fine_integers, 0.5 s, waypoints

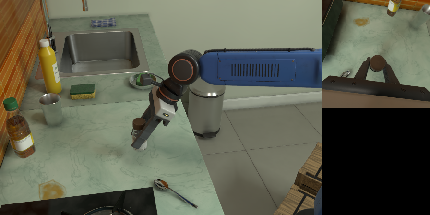R 533 -594 83, 37 -37 -85, -70 -71 0, 43. Camera 1076 -53 725, -64 -52 -57, -64 77 0
53263,-59397,8251,26287,-10742,7404,4268

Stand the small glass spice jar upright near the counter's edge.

40310,-62519,7859,25002,-12734,6988,3821
